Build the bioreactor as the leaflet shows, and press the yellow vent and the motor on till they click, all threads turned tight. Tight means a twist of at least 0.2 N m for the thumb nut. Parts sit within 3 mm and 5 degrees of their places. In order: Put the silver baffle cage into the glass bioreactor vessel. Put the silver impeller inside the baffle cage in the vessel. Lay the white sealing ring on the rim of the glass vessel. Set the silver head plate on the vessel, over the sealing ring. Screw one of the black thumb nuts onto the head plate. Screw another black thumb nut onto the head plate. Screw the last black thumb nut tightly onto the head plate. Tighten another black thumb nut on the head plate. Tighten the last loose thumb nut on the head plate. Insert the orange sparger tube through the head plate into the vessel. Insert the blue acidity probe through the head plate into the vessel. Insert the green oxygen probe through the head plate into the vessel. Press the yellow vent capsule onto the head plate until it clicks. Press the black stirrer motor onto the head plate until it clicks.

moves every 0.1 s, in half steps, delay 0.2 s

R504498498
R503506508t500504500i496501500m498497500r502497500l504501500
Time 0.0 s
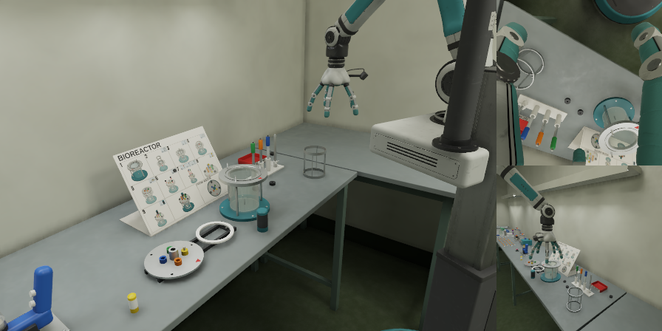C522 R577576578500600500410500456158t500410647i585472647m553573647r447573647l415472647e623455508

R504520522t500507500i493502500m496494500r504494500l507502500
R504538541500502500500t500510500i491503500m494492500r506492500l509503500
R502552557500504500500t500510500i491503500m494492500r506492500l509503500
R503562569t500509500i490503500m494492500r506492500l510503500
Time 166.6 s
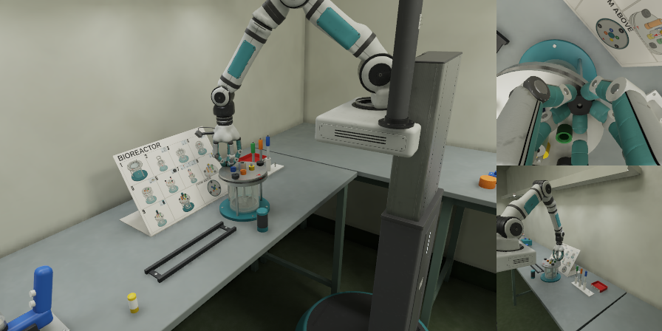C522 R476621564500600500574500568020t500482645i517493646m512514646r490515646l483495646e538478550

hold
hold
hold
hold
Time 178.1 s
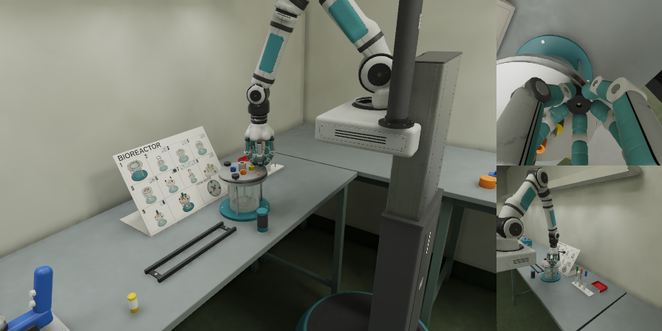C522 R507620562500600500546500411024t500480647i519493647m513516647r489517647l480495647e551466550

R502498500502602500500t500512494i484508491m489486491r508486491l515502492
R502498500500600502500
R502498500500600502500
R502498500500602500500r507486492
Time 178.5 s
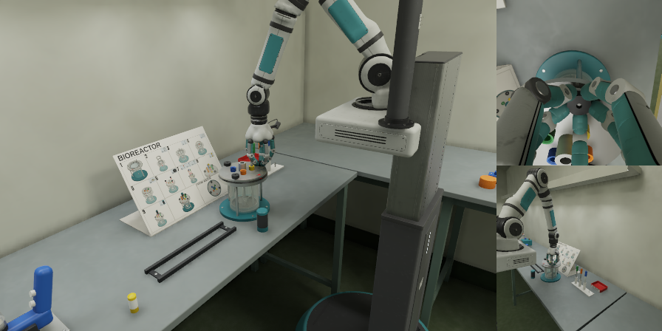C522 R507620562500600500464501407021t500482646i517493646m511514647r490516646l482494646e551466549

R502498500500602500500
R502498502500602500500
R502498502500602500500i484509490m489486490r508485491l516503491
R502498500500602500500
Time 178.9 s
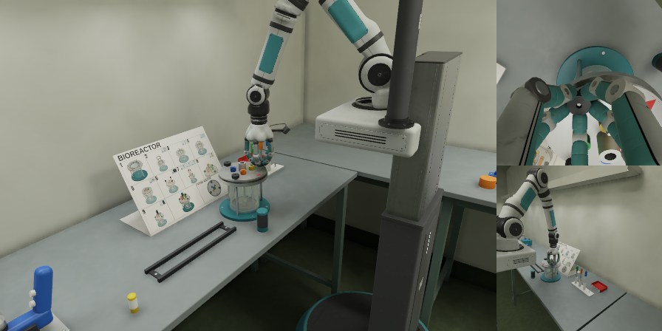C522 R507620562501600500414501449021t500482646i517493646m511514647r489516646l482494646e551467549

R502498502500602502500t500514493i482510489m487484489r509483490l518503490
R502498502500602502500t500512494i484509491m489486491r508485491l516503491
R502498500500602500500i484509490
R502498500500602500500t500514492i482510488m488484488r509484489l518504489
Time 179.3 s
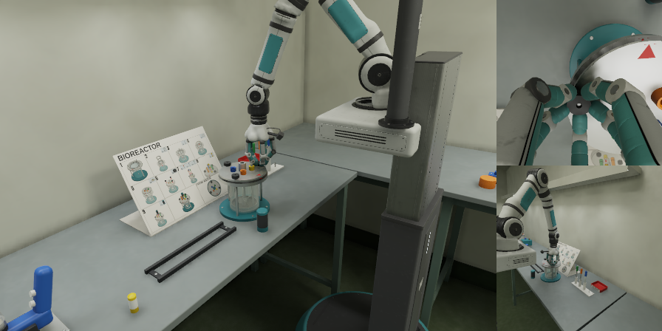C522 R507620562500600500402500522021t500482647i517493646m511514647r490515646l482494646e551467550

R504498500500602500500t500513493i484509490m489486490r508485491l516503491
R504498500500600500500t500512494i485509491m490487491r507486492l515502492
R504498500500592500500
R504498500500584500500t500513493i484509490m489486490r507484490l517502491
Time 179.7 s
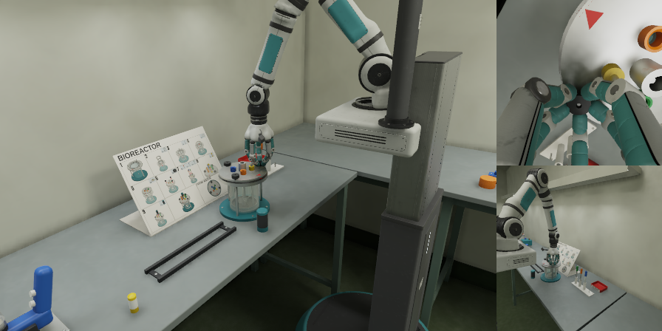C522 R507620562500600499444501583021t500482647i517494646m511514647r490516646l482494646e551467550

R504498500500576500500t500514492i482510488m487485489r508483489l519502489
R504498500500570500500t500516491i480511487m485483487r509481487l521502488
R504498500500564500500t500517491i479511486r509480487l522502487
R502498500500556500500m483484487r507479487
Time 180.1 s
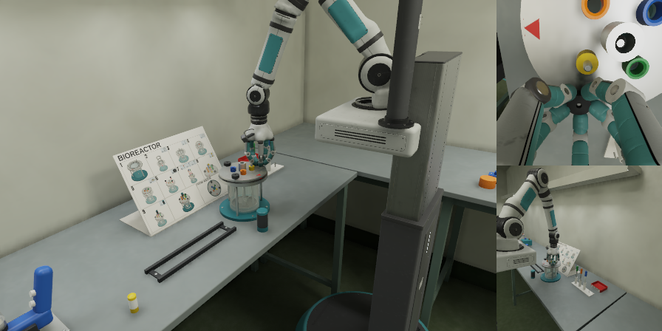C522 R507621562500600499501501600021t500482647i517494646m512513647r491516646l482495646e551467550

R502498500500550500500i480513486r506478487l522499488
R504498500500542500500i481515486m481487487l523496487
R504496500500524500500i483517487m479489488r505477487l524493488
Ri483519487m477490488r504476487l524491487
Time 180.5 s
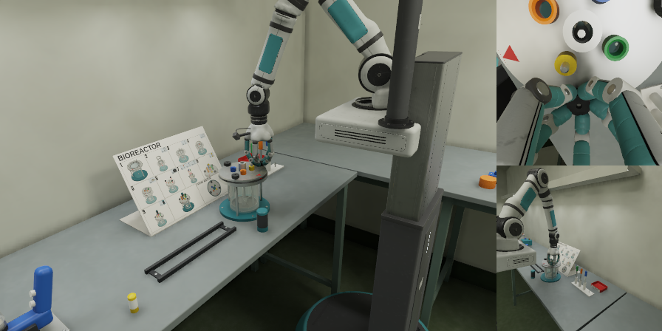C522 R507621562500600499543501590020t500482647i514490646m515509646r493517646l482499645e551467550

Ri484520487m476491488r503476487l524489487
hold
R504498500500504500500i484521487m475492487r503475487l525488487
Rt501516490i484522486m474493486
Rt500509496i490510494m487495494r504489495l513496494
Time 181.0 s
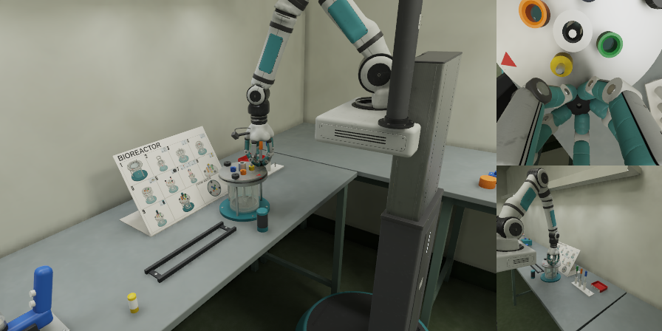C522 R507621562500600499545501589020t500482647i515490646m515510646r492517646l482498645e551467550

Rt500500501i499499500m500499500r501500500l500502500
Rt500499500i500498500m501500500r501500499l495510500
R506498503t500499500i501498500r500499499l496509500
Rt500499499i501500499m499501499r499499499l498505499
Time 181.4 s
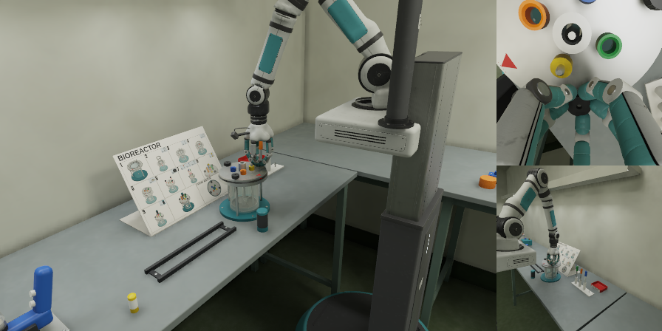C522 R507620562500600499546501589024t500481647i516490647m517510647r492519647l482493646e551466550

Rt500499499i501500499m500502499l499503499
Rt500495499i505499499m502505499r496503499l495501499
Rt500494499i507501500m501509500r494503500l494498500
Rt500496500i506503501m499508501l496496501
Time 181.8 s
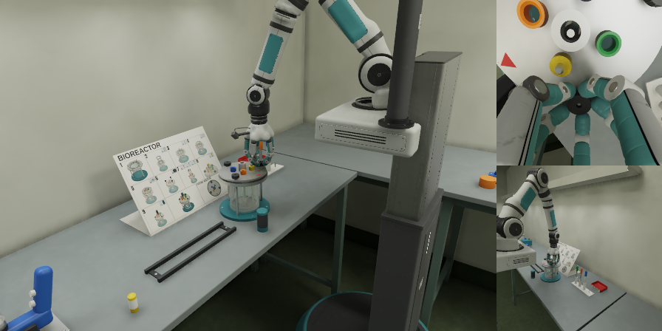C522 R507620562500600499546501589025t500479647i517489646m517511646r491519646l479497645e551466550

Rt500499500m497505501r497500501l499496501
Rl502498501
Ri500501500l502499501
hold
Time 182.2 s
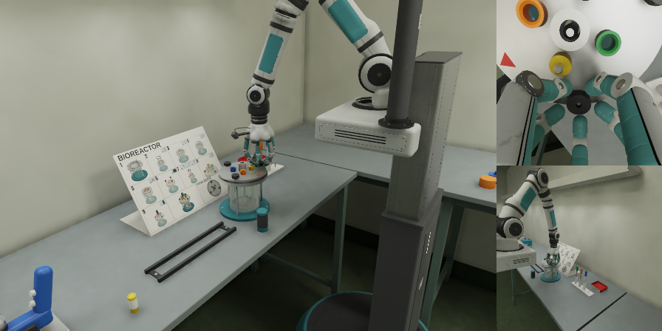C522 R507620562500600499547501589035t500475646i524491647m516520647r486521646l475493646e551467550

hold
R502480500t500499500i501500500m500501500r499501500l499499500
R502462498500492500500
R497460492502464500500
R491468485500432502500m500501500
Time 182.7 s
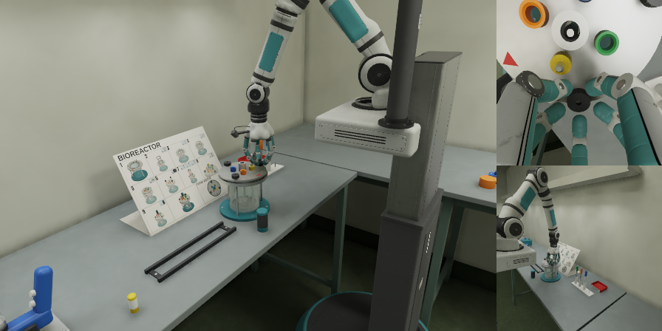C522 R507617562500600499545501590035t500474646i524492647m515520647r485521646l476492647e554464549

R486480480500414502500
R486490480500406500500
R486496478500404500500
R484496480500404500500
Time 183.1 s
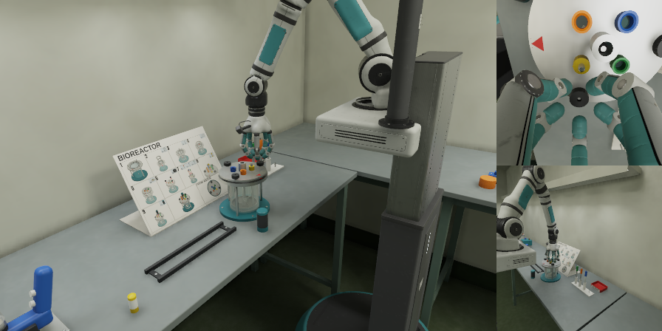C522 R504612558500600500487500599036t500474646i525492647m515521647r485521646l475492647e556463546

R486496480500404502500
R486496478500404502500
R486496478500404500500
R486494478500404500500
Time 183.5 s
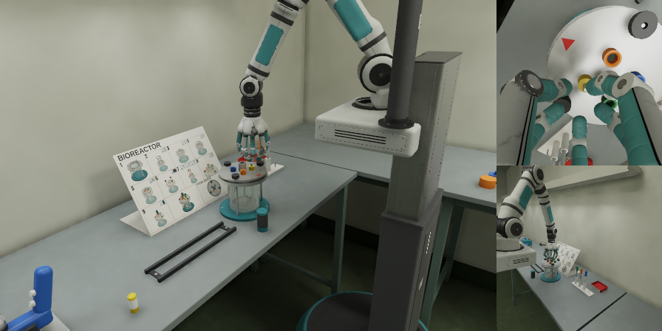C522 R501612554499600500431500572036t500474646i525492647m515521647r485521646l475492647e555463544

R486494480500404500500
R486496480500404500500
R486498478500404500500
R486496478498404500500
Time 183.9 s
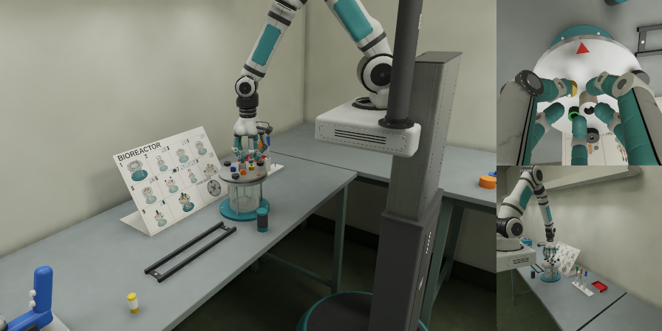C522 R497611549500600500400500509036t500474646i525492647m515521647r485521646l475492647e554464542

R486496478498404500500
R486498480500404502500
R486502480500404502500
R486502478500404500500
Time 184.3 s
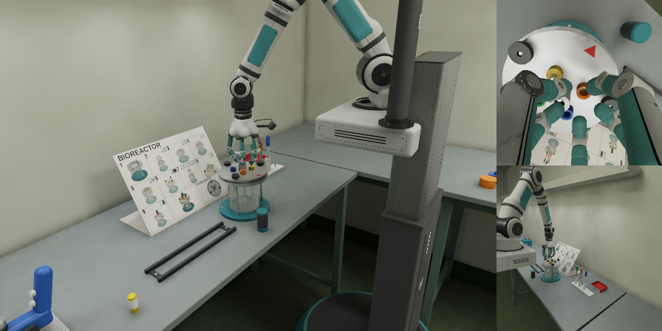C522 R493611544501600499419500441036t500474646i525492647m515521647r485521646l475492647e552465540

R486502478500404500500
R486502478500404502500
R488502481500404502500
R488502481500408500500
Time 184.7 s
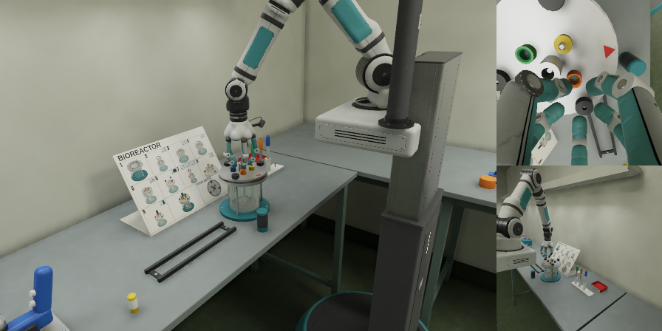C522 R489612540501600500479500402036t500474646i525492647m515521647r485521646l475492647e549466538

R488504483500420500500
R489504485500432500500
R493506489500446502500
R497508492500460502500
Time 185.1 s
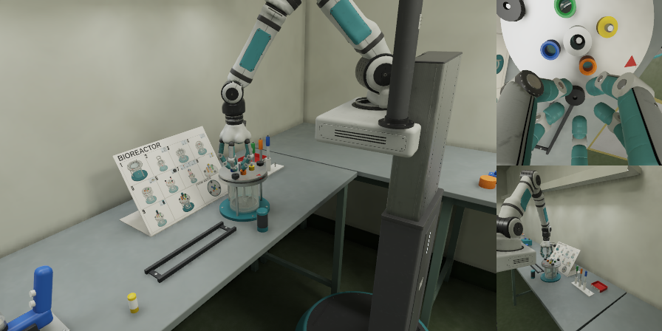C522 R486613536501600500542500409036t500474646i525492647m515521647r485521646l475492647e547468536

R499512494500472500500
R500516496500480500500
R502520498
R502520500
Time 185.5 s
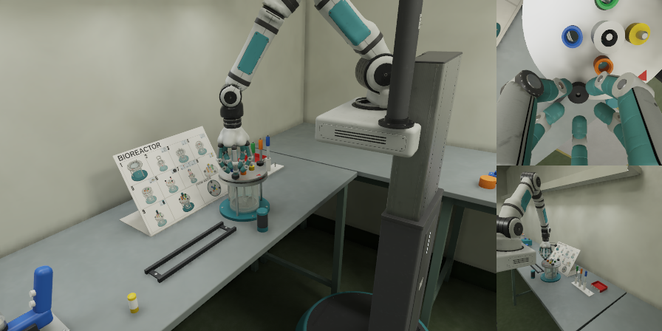C522 R485615534501600500565500424036t500474646i525492647m515521647r485521646l475492647e545470535

R502512500
hold
hold
hold
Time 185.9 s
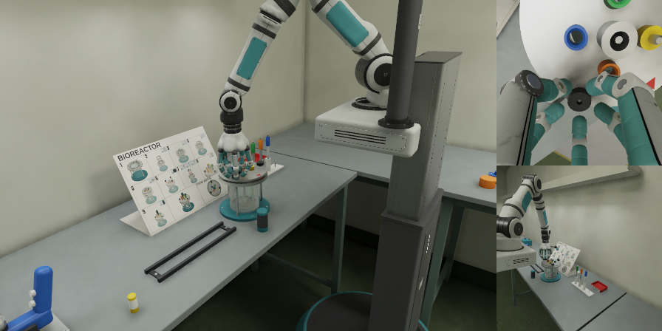C522 R485619534501600500567500426036t500474646i525492647m515521647r485521646l475492647e542472535

R502500502t500501500i498501500m499498500r500499500l502501500
R502502504498498502500t500504500i495502500m497496500r502496500l505502500
R504504504t500504500m497496500l505502500
R504504502500508500500t500504501i495502500m497495500r503496501l506502500
R502500500500544500500t500504500i495502499m497495499r503496500l506502499
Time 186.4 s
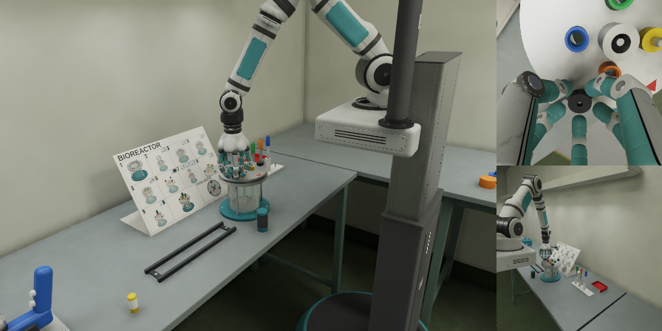C522 R485620534500600500568500426032t500476646i522493647m514519647r486520646l478493647e542472535

R502498498500580500500t500505500i495502500m497495500r503496500l501500499
R504498500500598500500t500506499i499500499m499500499r501499499
R502498500500602500500t500501499i497501498m497498498r502497498l504501498
R502498500500602500500t500507496i489504494m492490493r507489494l514504494
